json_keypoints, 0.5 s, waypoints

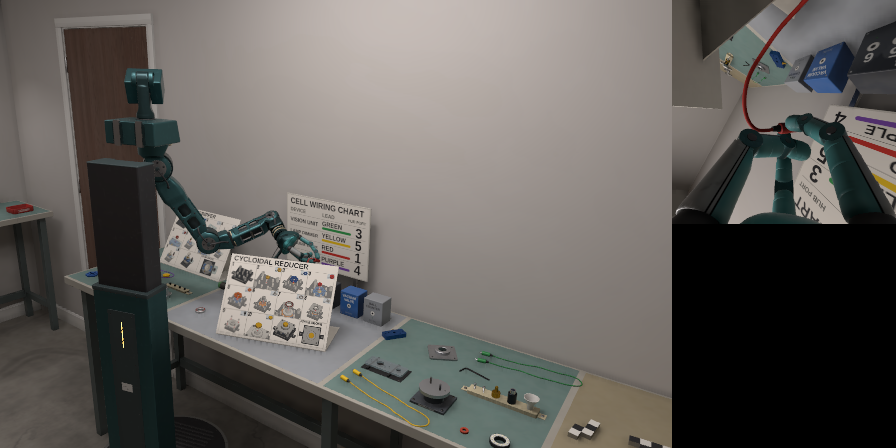R 261 -548 1102, 2 -87 -50, 100 3 -1, 16, tips 0 22 125, 9 5 152, -14 8 157. Base. Camera -1556 -1248 1805, 91 31 -28, 33 -94 3
{"arm": {"points": [258.2, -444.3, 1161.6, 242.8, -548.9, 1102.0, 279.3, -547.6, 1101.5], "thumb": [0.0, 22.0, 124.5], "index": [9.5, 5.5, 152.4], "middle": [-14.4, 8.3, 156.7]}, "base": [0.0, 0.0, 0.000]}

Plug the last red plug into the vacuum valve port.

{"arm": {"points": [283.5, -419.5, 1161.5, 284.8, -524.1, 1101.7, 306.3, -521.4, 1101.4], "thumb": [0.0, 21.6, 124.5], "index": [-2.9, -1.8, 145.1], "middle": [-1.4, 1.3, 150.8]}, "base": [12.6, -0.5, -0.077]}
